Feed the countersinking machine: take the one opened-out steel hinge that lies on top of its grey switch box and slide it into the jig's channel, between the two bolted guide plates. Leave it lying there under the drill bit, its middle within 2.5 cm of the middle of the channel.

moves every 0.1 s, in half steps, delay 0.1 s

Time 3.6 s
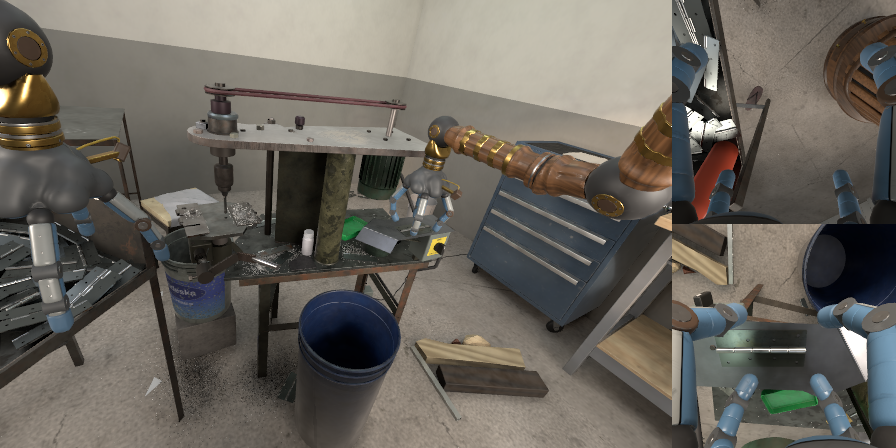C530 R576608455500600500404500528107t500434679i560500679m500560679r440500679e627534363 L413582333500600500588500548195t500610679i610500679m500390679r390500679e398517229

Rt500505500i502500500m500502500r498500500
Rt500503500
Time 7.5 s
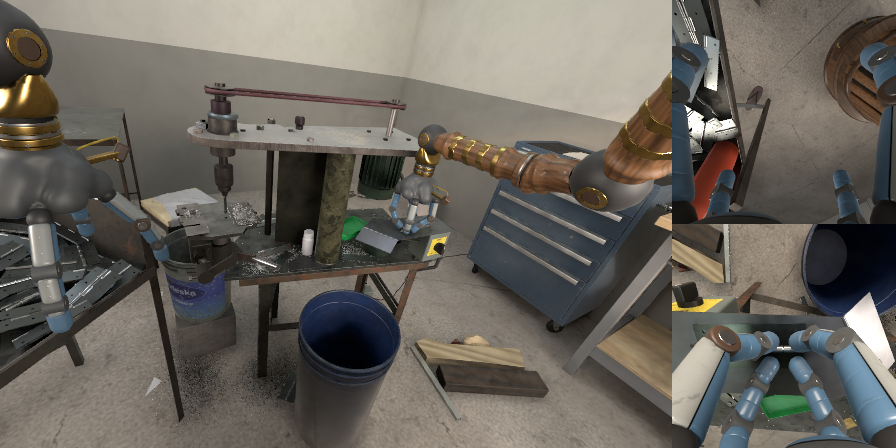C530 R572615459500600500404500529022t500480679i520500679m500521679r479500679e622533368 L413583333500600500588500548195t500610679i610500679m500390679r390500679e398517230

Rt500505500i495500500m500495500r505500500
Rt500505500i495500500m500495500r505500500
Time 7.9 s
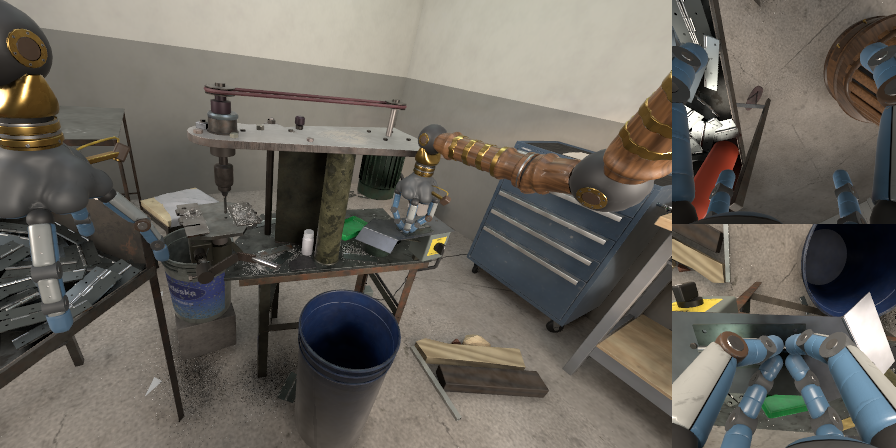C530 R572615459500600500404500529010t500486679i515500679m500515679r485500679e622533368 L413583333500600500588500548195t500610679i610500679m500390679r390500679e398517230

Rt500499500i494500500m500494500r506500500
Ri494500499m500494499r506500499
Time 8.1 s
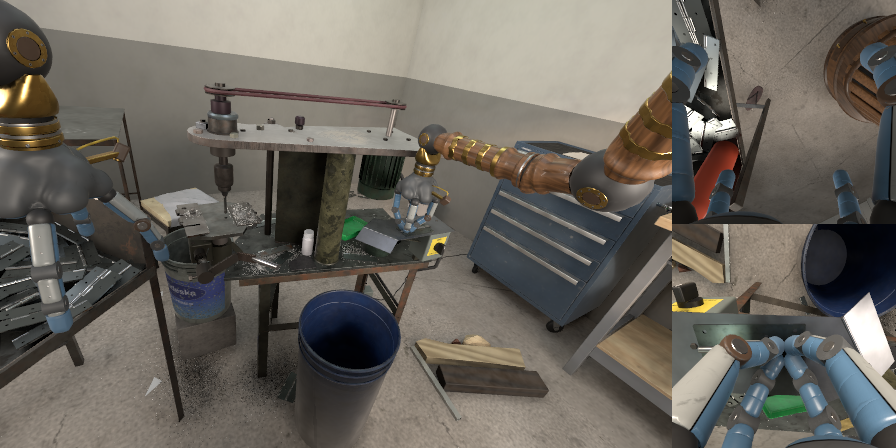C530 R572615459500600500404500529005t500488680i513500680m500513680r487500680e622533368 L413583333500600500588500548195t500610679i610500679m500390679r390500679e398517230

Ri498500499m500493499r507500499
Rt500507497i492500495m500493495r507500495
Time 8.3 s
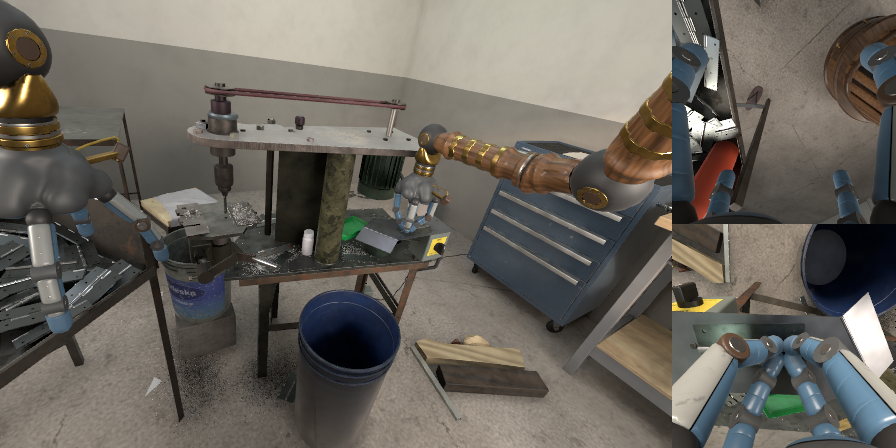C530 R571615459500600500404500529006t500486679i512500680m500511680r488500680e622533368 L413583333500600500588500548195t500610679i610500679m500390679r390500679e398517230

R503504499t500512495i485501491m500487491r513501491
Rt500515492i479501487m499481487r519501487
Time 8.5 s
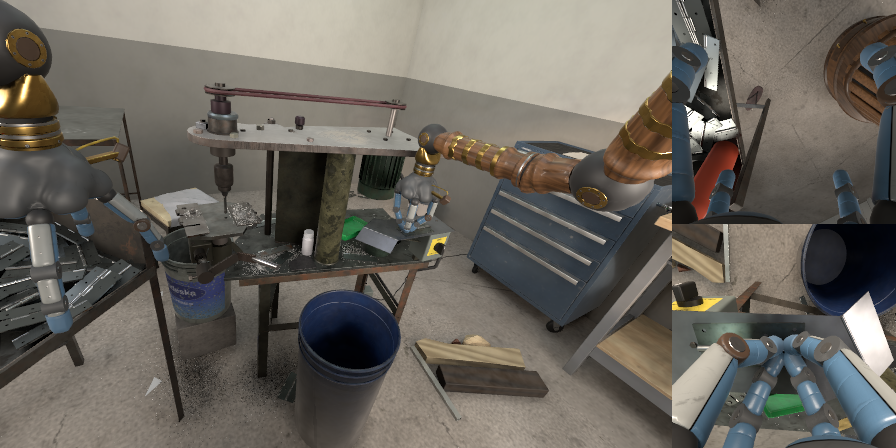C530 R571615459500600500404500529003t500488679i513499680m501511680r489499680e622533368 L413583333500600500588500548195t500610679i610500679m500390679r390500679e398517230

Rm500481488
Rr519500488
R503498499
R503492499
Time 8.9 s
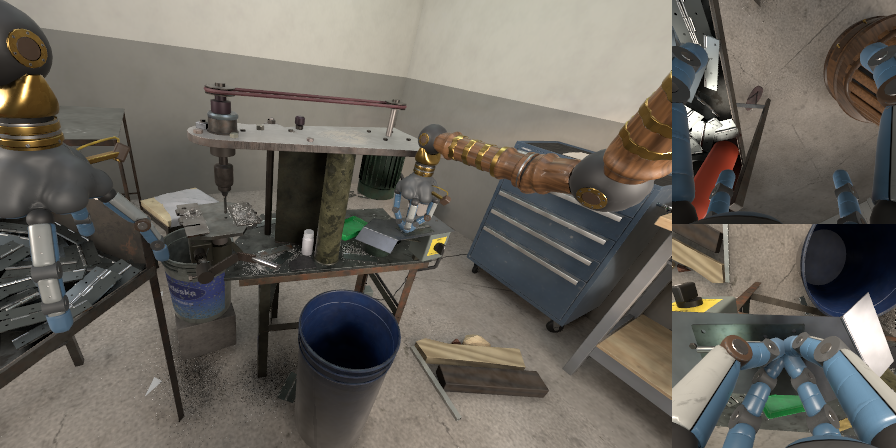C530 R572615459500600500404500529002t500489678i512499680m500511679r489500679e622533368 L413583333500600500588500548195t500610679i610500679m500390679r390500679e398517230

R503484497
R504476495
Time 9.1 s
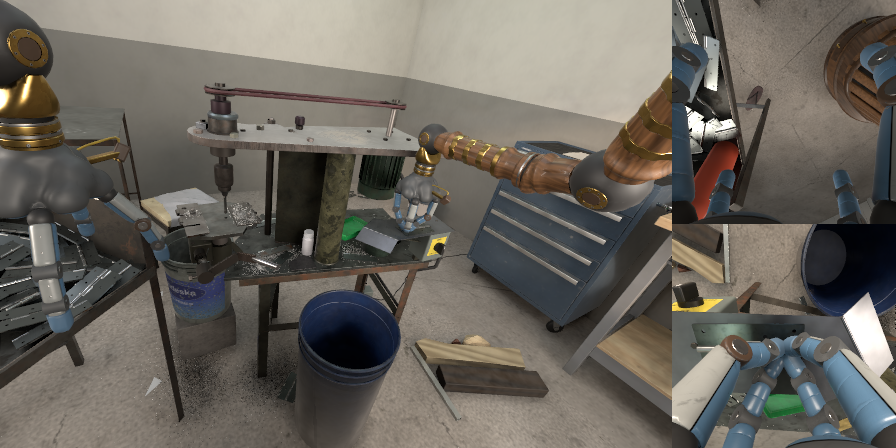C530 R572614459500600500404500529002t500490678i511499679m499511679r489500679e622533368 L413583333500600500588500548195t500610679i610500679m500390679r390500679e398517230

R503476491
R504480489
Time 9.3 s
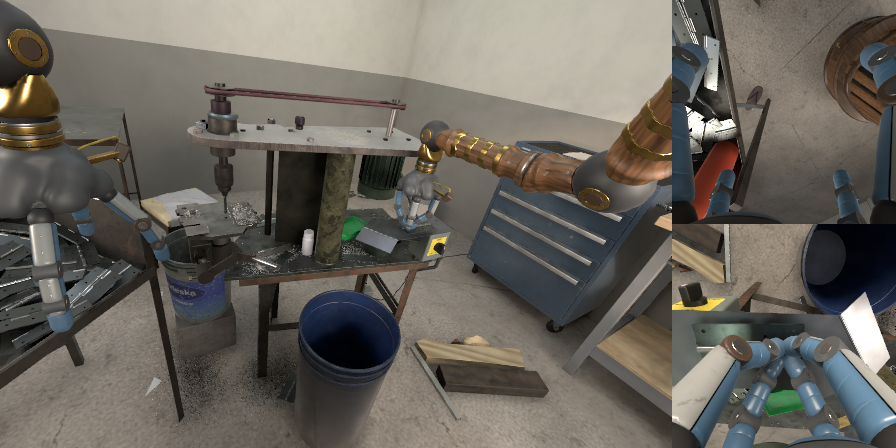C530 R572612458500600500404500529002t500490678i511499679m499511679r489500679e623533367 L413583333500600500588500548195t500610679i610500679m500390679r390500679e398517230

R503488491
R502496494501500498500
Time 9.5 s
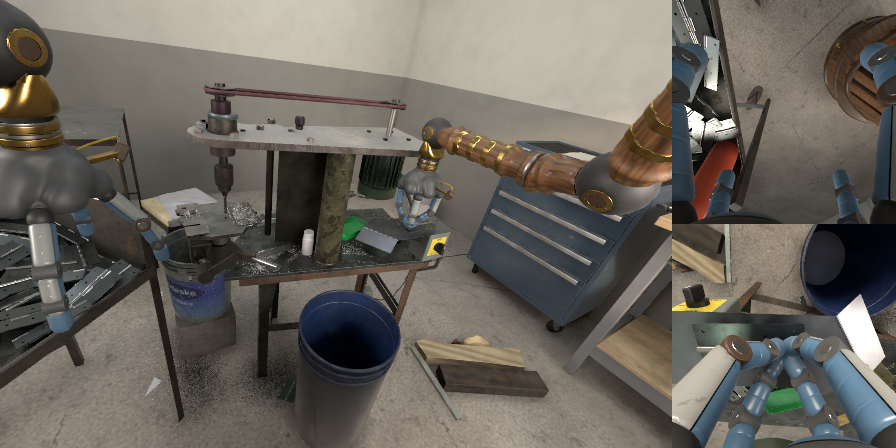C530 R573610457500600500404500529002t500490678i511499679m499511679r489500679e624533366 L413582333500600500588500548195t500610679i610500679m500390679r390500679e398517229

R501498498
hold
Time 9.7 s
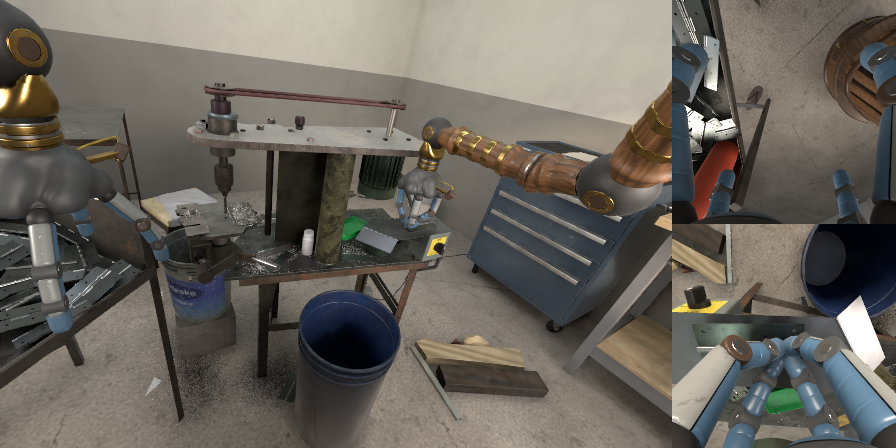C530 R573610457500600500404500529002t500490678i511499679m499511679r489500679e624534366 L413583333500600500588500548195t500610679i610500679m500390679r390500679e398517229

hold
R487496489
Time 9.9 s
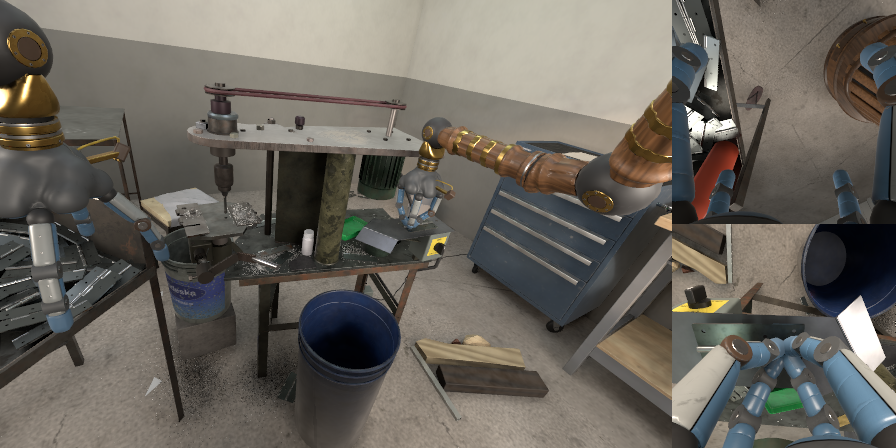C530 R573610457500600500404500529002t500490678i511499679m499511679r489500679e624533366 L413583333500600500588500548195t500610679i610500679m500390679r390500679e398517230

R470494476
R451492461500492500500
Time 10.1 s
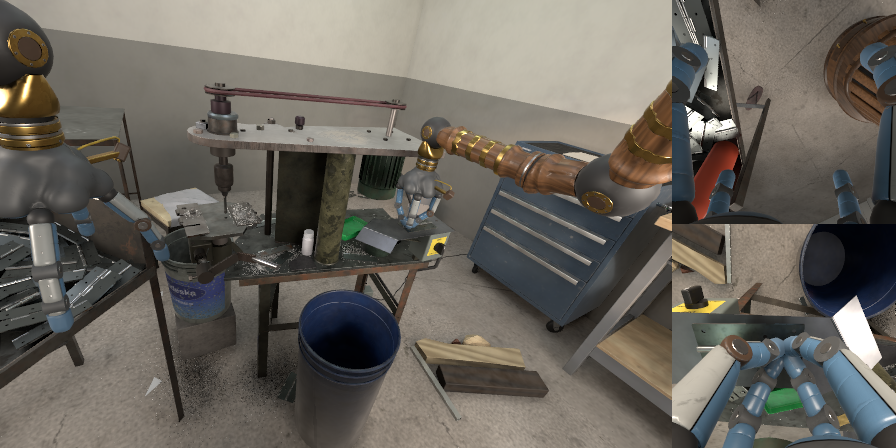C530 R571610455500600500404500529002t500490678i511499679m499511679r489500679e624534366 L413583333500600500588500548195t500610679i610500679m500390679r390500679e398517230

R433490450502478501500
R424490445503470499500e487508495
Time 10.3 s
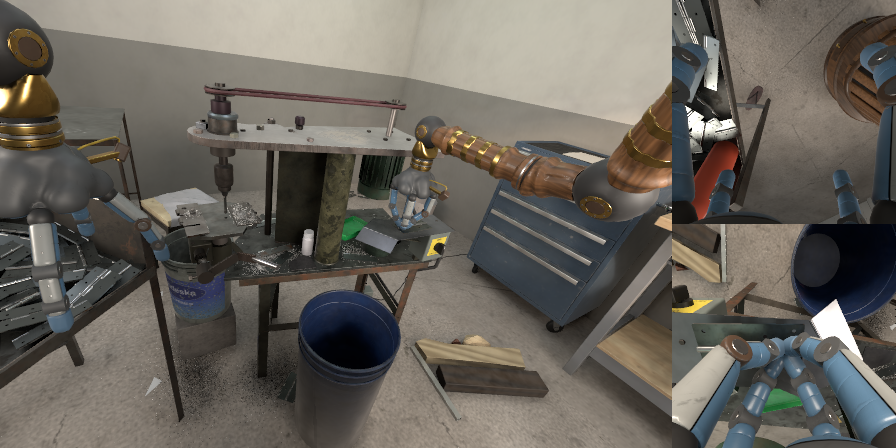C530 R564609451500600500403500524002t500489678i511499679m499511679r489500679e622536364 L413583333500600500588500548195t500610679i610500679m500390679r390500679e398517230

R422490446501466498500e488502504
R421492448500464500500e483502506
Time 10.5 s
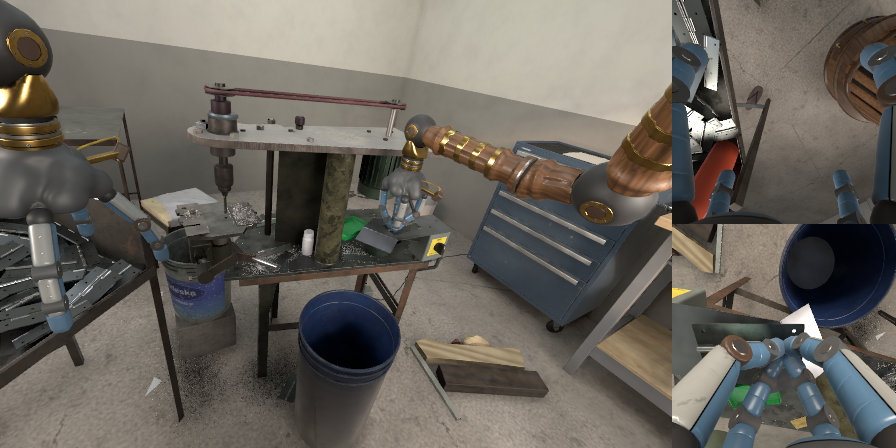C530 R555608445501600502401501512002t500490678i511499679m499511679r489500679e621537362 L413583333500600500588500548195t500610679i610500679m500390679r390500679e398517230

R421494448500466500500e480502508
R420494450503466499500e478500513
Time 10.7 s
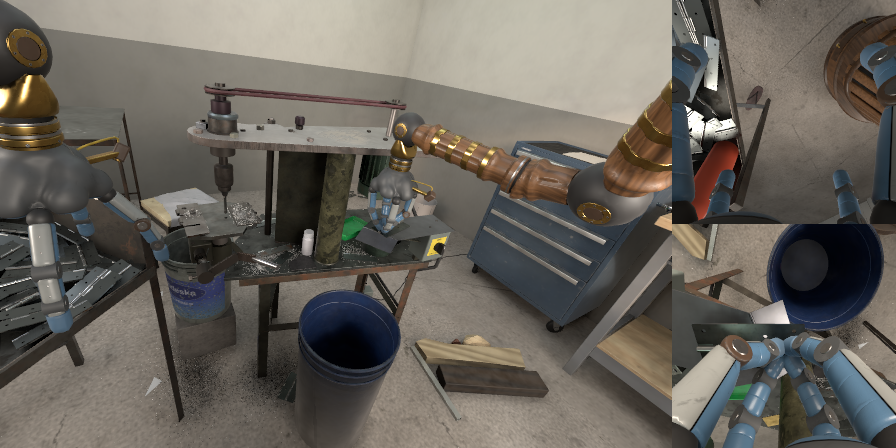C530 R546608439501600502400501497002t500490678i511499679m499511679r489500679e619537362 L413583333500600500588500548195t500610679i610500679m500390679r390500679e398517230

R420494450502464501500e477498517
R420494452500466500500e473496522
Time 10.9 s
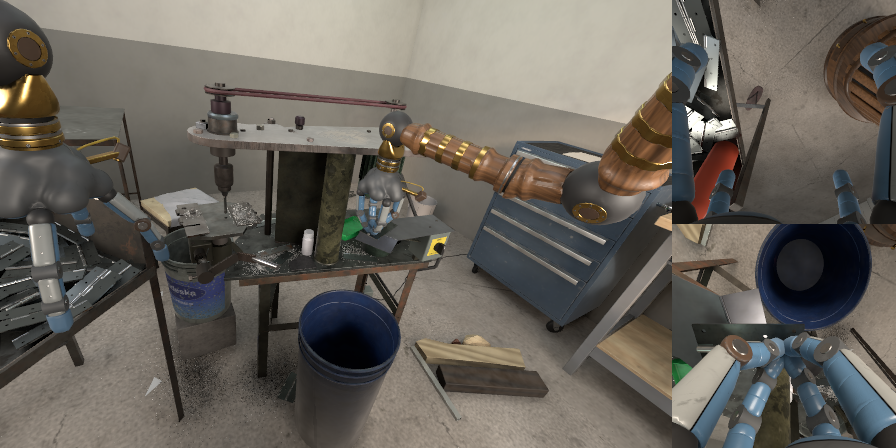C530 R537607434501600503401501484002t500490678i511499679m499511679r489500679e617538363 L413583333500600500588500548195t500610679i610500679m500390679r390500679e398517230

R419496453500466500500
R419496453502464501500
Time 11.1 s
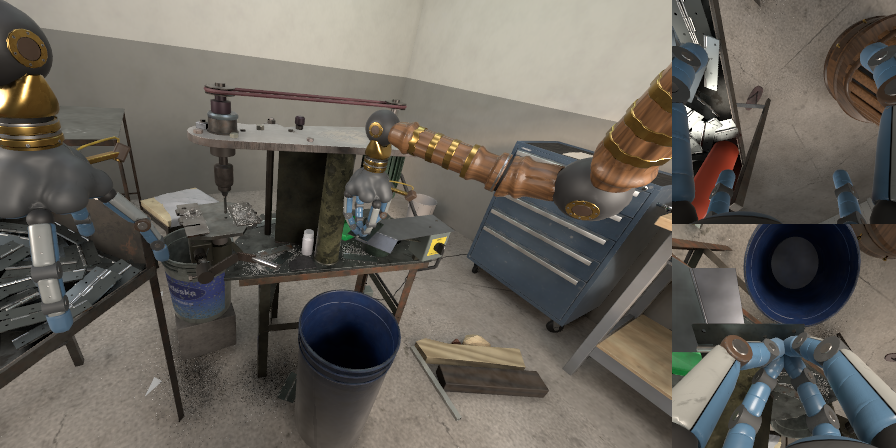C530 R528607428501600503404502471002t500490678i511499679m499511679r489500679e614537366 L413583333500600500588500548195t500610679i610500679m500390679r390500679e398517230

R418496455502466501500
R418498455502466501500
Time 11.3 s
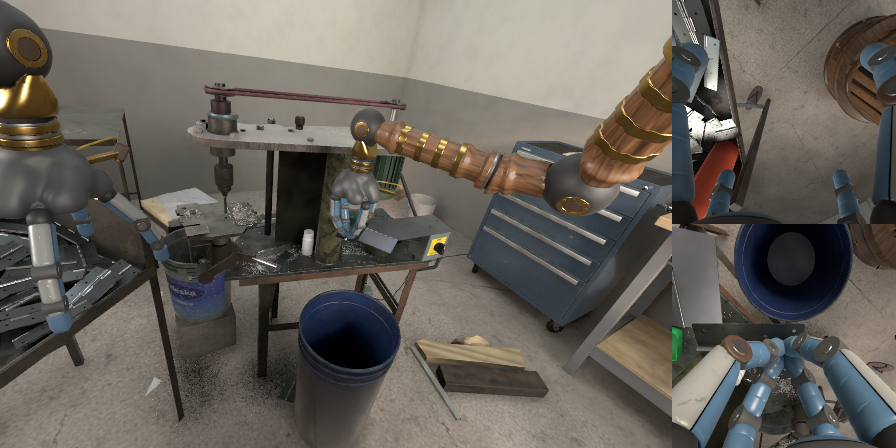C530 R519607423501600504409502458002t500490678i511499679m499511679r489500679e610537368 L413583333500600500588500548195t500610679i610500679m500390679r390500679e398517230

R418500457502464501500
R417500459502466501500
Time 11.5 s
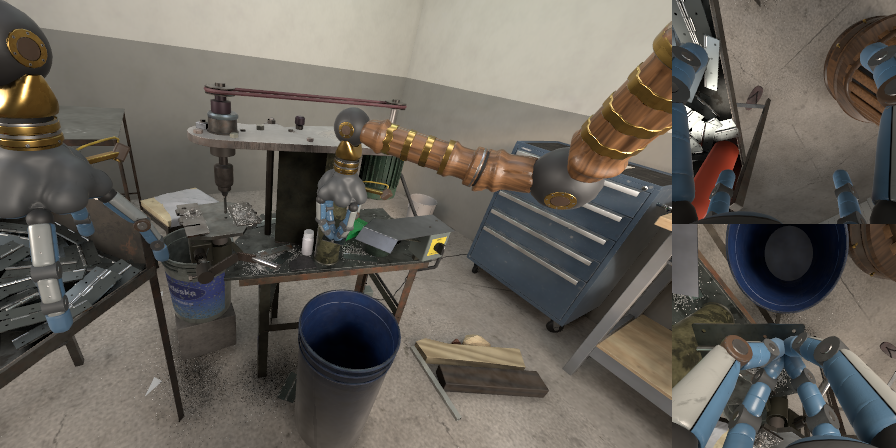C530 R509607418500600504416503446002t500490678i511499679m499511679r489500679e605536371 L413583333500600500588500548195t500610679i610500679m500390679r390500679e398517230

R416498463502466501500
R414500467501466503500
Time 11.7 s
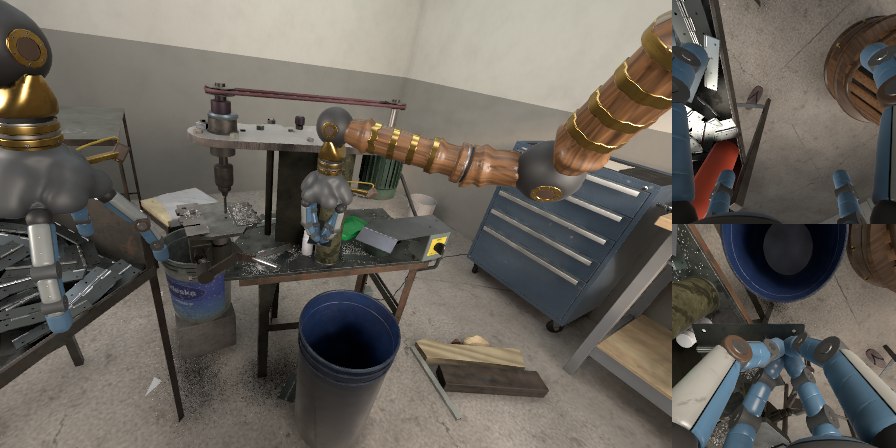C530 R499607414500600505424503435002t500490678i511499679m499511679r489500679e599535375 L413583333500600500588500548195t500610679i610500679m500390679r390500679e398517230

R412502472501466503500
R411502480502464501500e426470539
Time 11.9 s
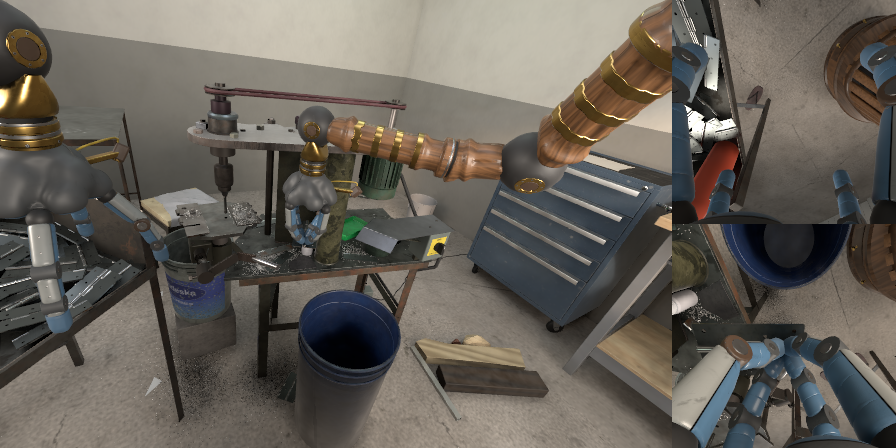C530 R489607410499600505434503425002t500490678i511499679m499511679r489500679e592533378 L413583333500600500588500548195t500610679i610500679m500390679r390500679e398517230

R410504489502464501500e420466537
R409504499503466503500e416466531
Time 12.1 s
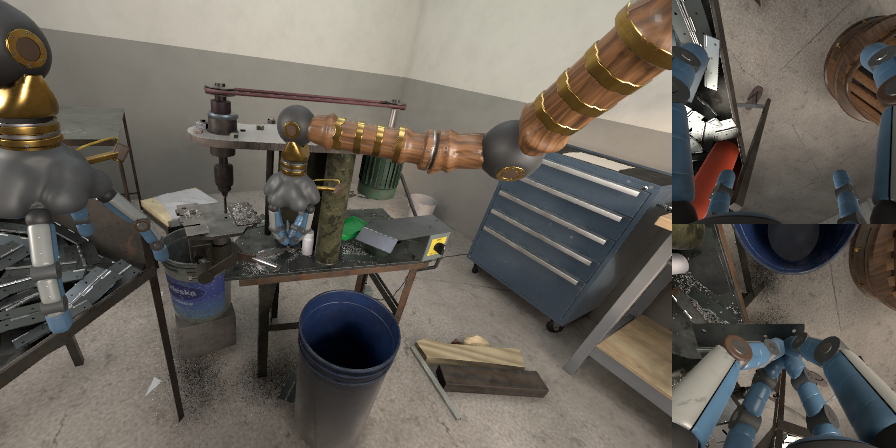C530 R479608409500600505445504417002t500490678i511499679m499511679r489500679e584530382 L413583333500600500588500548195t500610679i610500679m500390679r390500679e398517230

R409506505503466503500e414464526
R410508514501468503500e406460519
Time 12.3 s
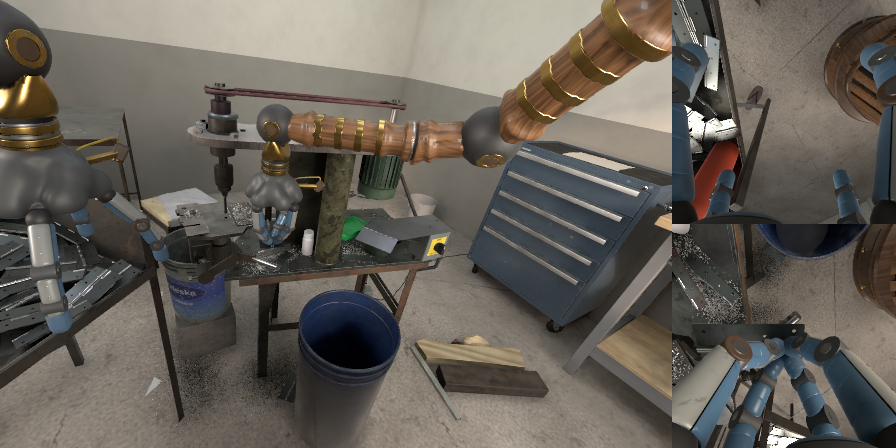C530 R468609409499600506456505410002t500490678i511499679m499511679r489500679e574526386 L413583333500600500588500548195t500610679i610500679m500390679r390500679e398517230

R411508523501474503500e403460509
R416508531503484503500e402460500
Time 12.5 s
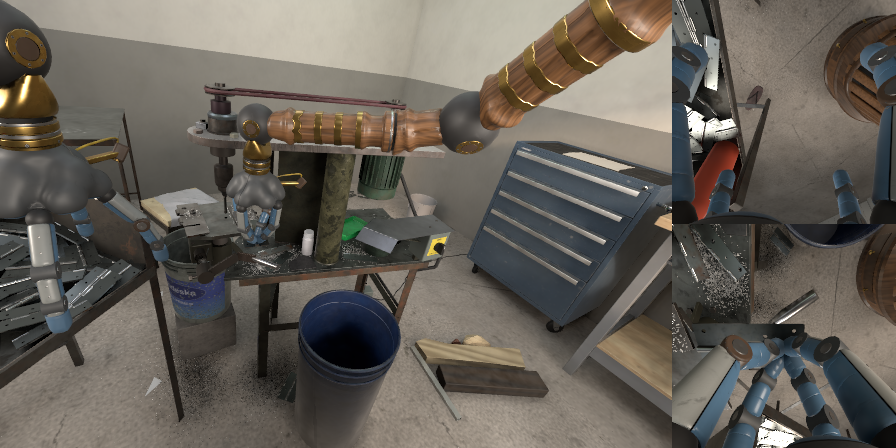C530 R458611410498600505468504406002t500490678i511499679m499511679r489500679e563521388 L413583333500600500588500548195t500610679i610500679m500390679r390500679e398517230

R421510535e401460492
R439506533
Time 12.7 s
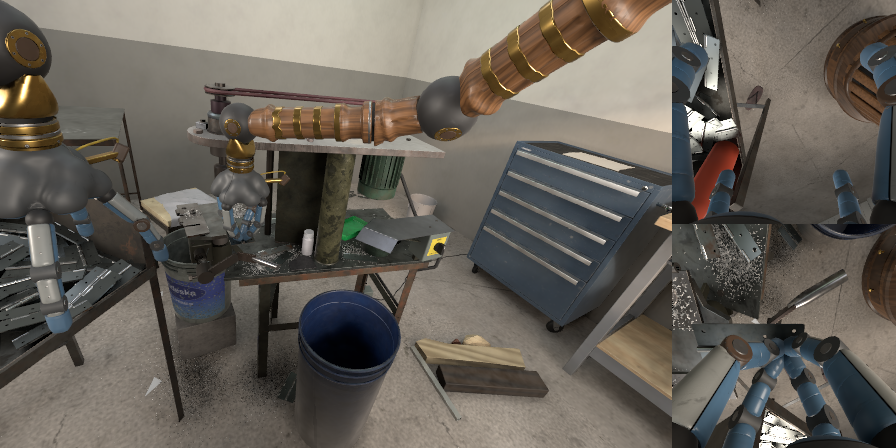C530 R448612414498600505472505404002t500490678i511499679m499511679r489500679e551517388 L412583333500600500588500548195t500610679i610500679m500390679r390500679e398517230

R461502524
R484500515
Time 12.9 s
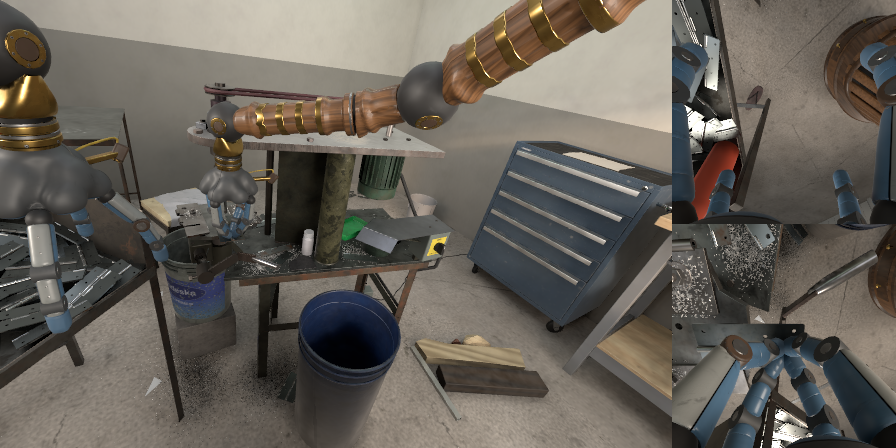C530 R441613417498600505472505404002t500490678i511499679m499511679r489500679e541513387 L412583333500600500588500548195t500610679i610500679m500390679r390500679e398517229

hold
hold
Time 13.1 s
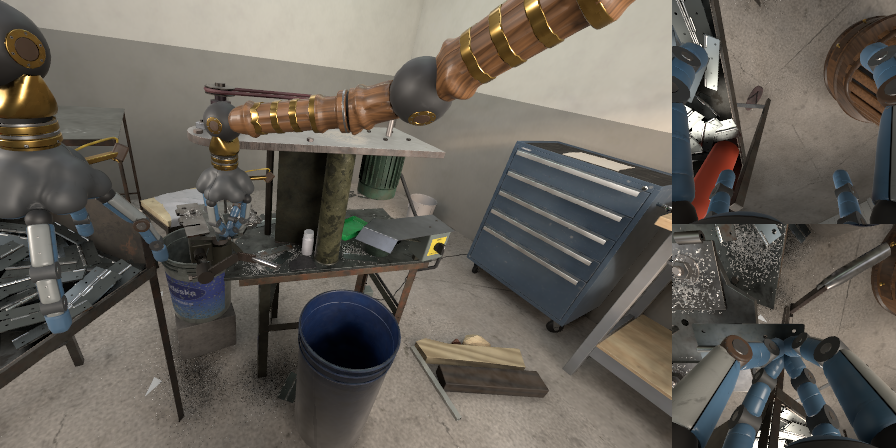C530 R440613418498600506472505404002t500490678i511499679m499511679r489500679e538511386 L412583333500600500588500548195t500610679i610500679m500390679r390500679e398517229

hold
hold
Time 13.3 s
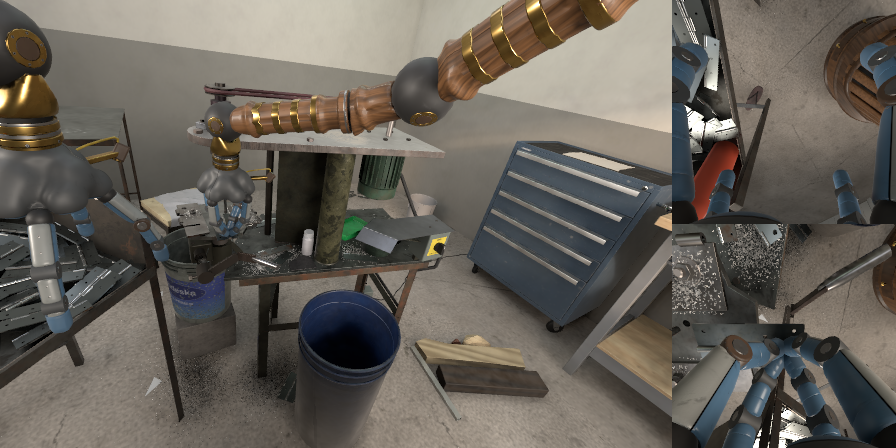C530 R440613418497600506472505404002t500490678i511499679m499511679r489500679e538511386 L413583333500600500588500548195t500610679i610500679m500390679r390500679e398517229

hold
hold
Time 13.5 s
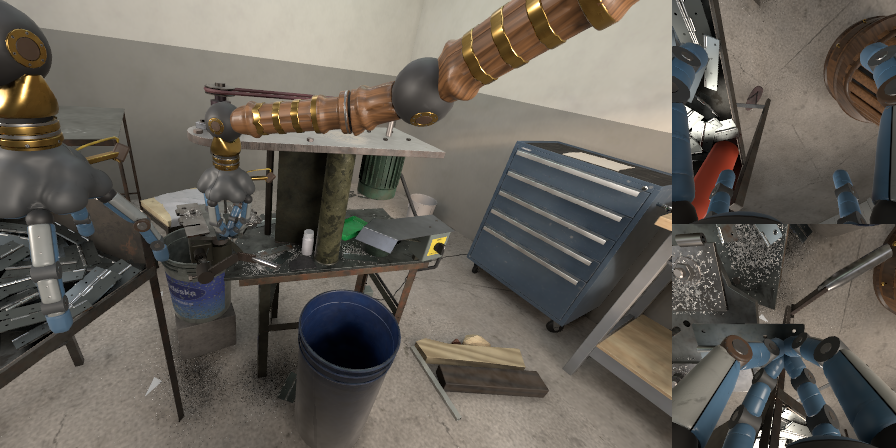C530 R440613418497600506472505404002t500490678i511499679m499511679r489500679e538511386 L413583333500600500588500548195t500610679i610500679m500390679r390500679e398517229

hold
R504498501
hold
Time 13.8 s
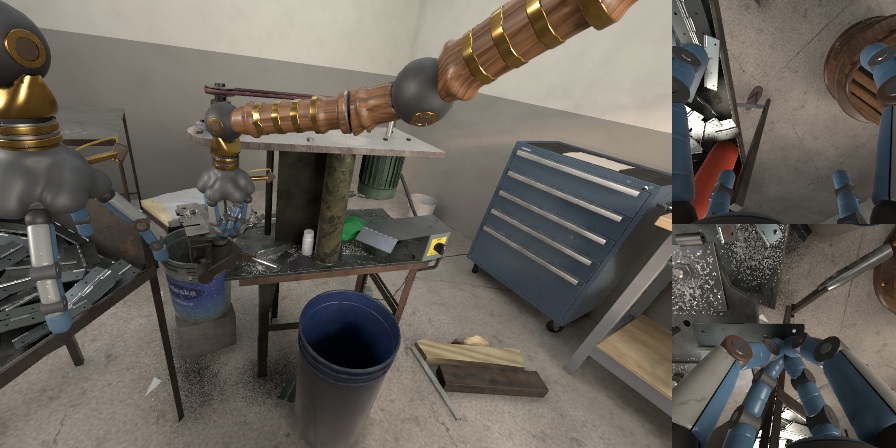C530 R440613418497600506472505404002t500490678i511499679m499511679r489500679e538511386 L412583333500600500588500548195t500610679i610500679m500390679r390500679e398517229

hold
hold
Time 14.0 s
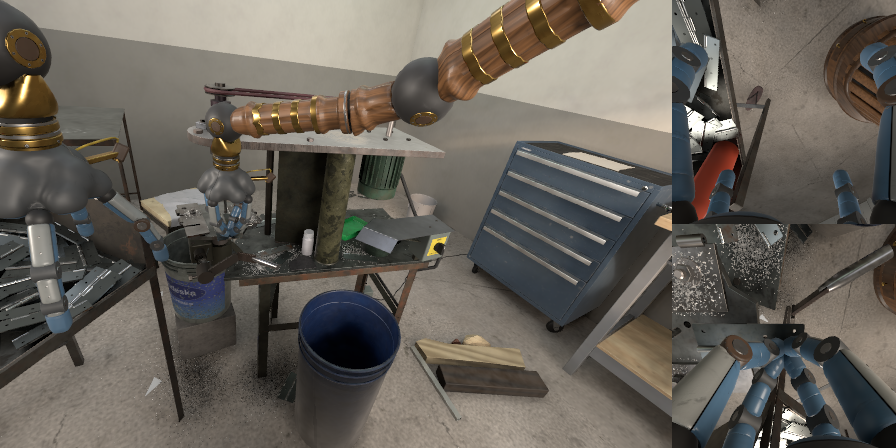C530 R440613419497600506472505404002t500490678i511499679m499511679r489500679e538511386 L413583333500600500588500548195t500610679i610500679m500390679r390500679e398517229

R502498501
R499500504
R498500506
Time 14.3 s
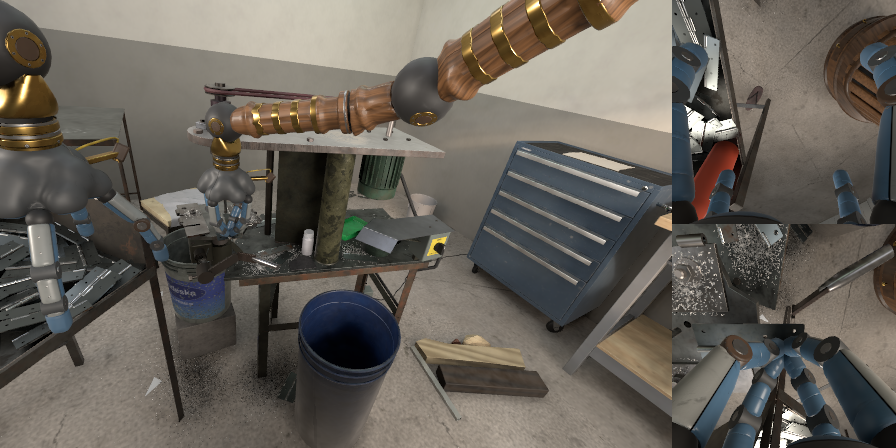C530 R440614419497600506472505404002t500490678i511499679m499511679r489500679e538511386 L413583333500600500588500548195t500610679i610500679m500390679r390500679e398517229

R497500508
R495500507
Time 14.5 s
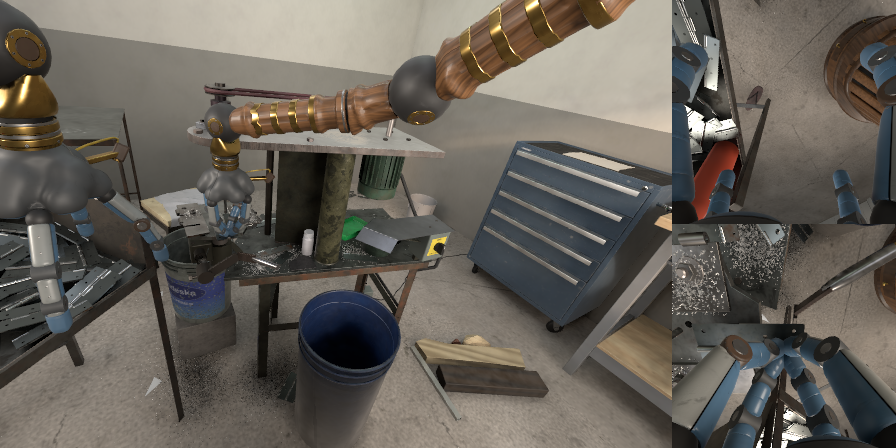C530 R439614420497600506472505404002t500490678i511499679m499511679r489500679e537511386 L413583333500600500588500548195t500610679i610500679m500390679r390500679e398517229

R496500505501498503500
R498502506
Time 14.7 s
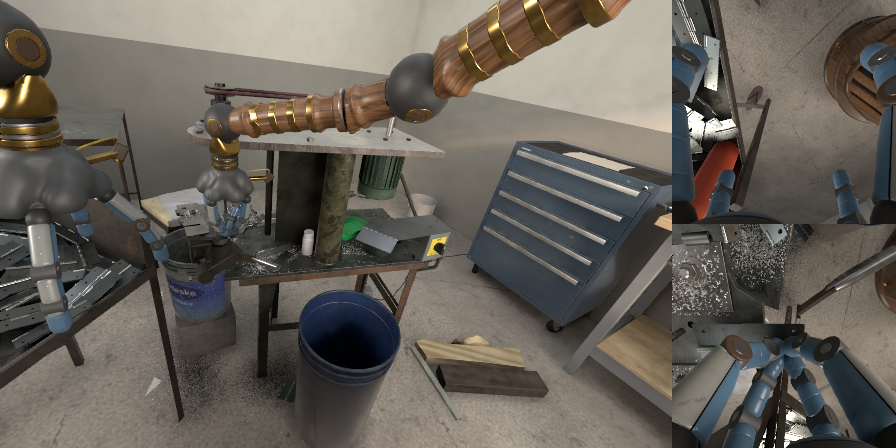C530 R438614421497600506472505404002t500490678i511499679m499511679r489500679e535510385 L413583333500600500588500548195t500610679i610500679m500390679r390500679e398517229

R500504506
R500504506
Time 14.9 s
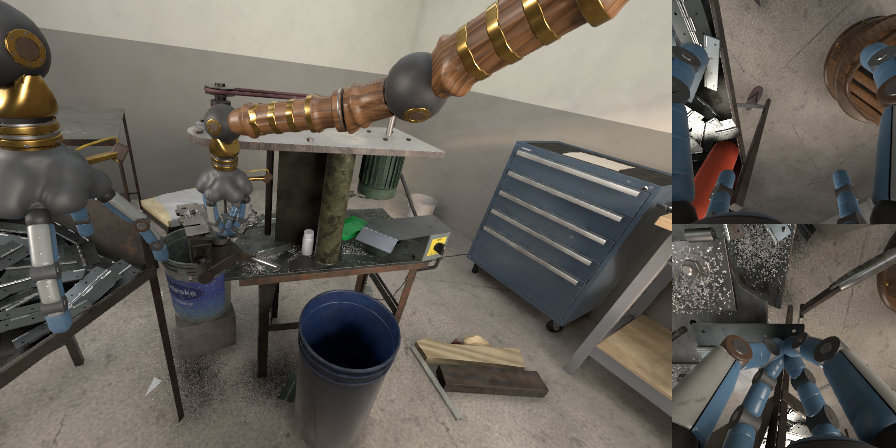C530 R438615421496600506473505404002t500490678i511499679m499511679r489500679e534510385 L413583333500600500588500548195t500610679i610500679m500390679r390500679e398517229

R499504504
R499504502
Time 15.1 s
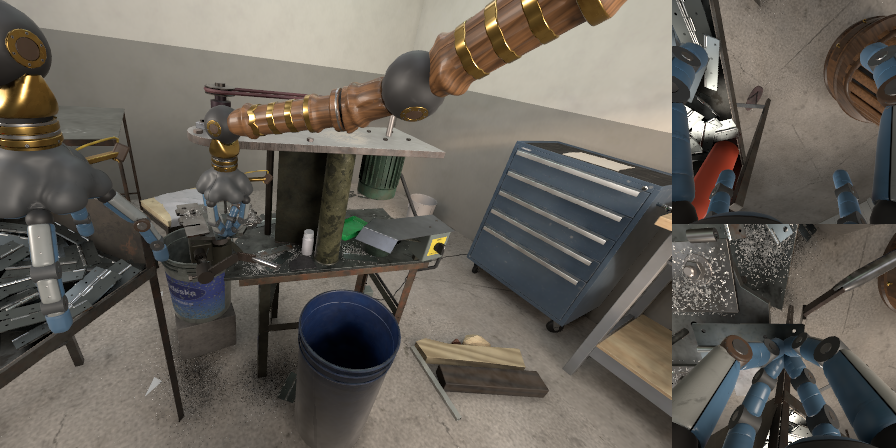C530 R437616422496600506473505404002t500490678i511499679m499511679r489500679e533510384 L413583333500600500588500548195t500610679i610500679m500390679r390500679e398517229

R502504501
R503506499
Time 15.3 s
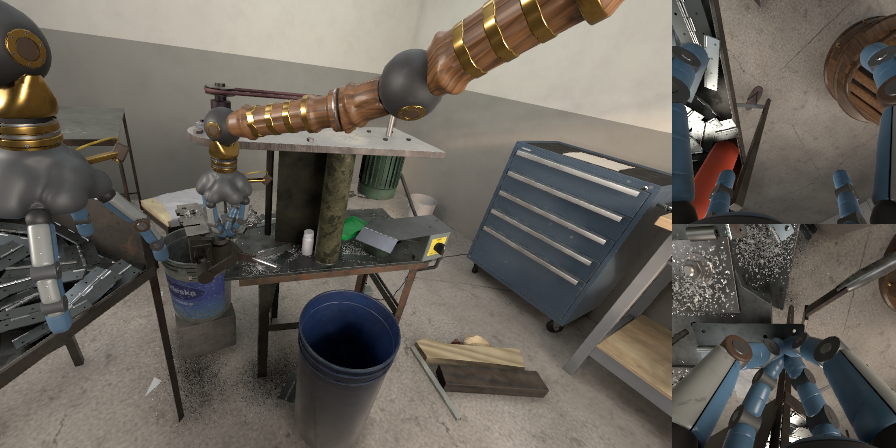C530 R437617422496600506473505404002t500490678i511499679m499511679r489500679e532509383 L413583333500600500588500548195t500610679i610500679m500390679r390500679e398517229

R503506499
R503504499
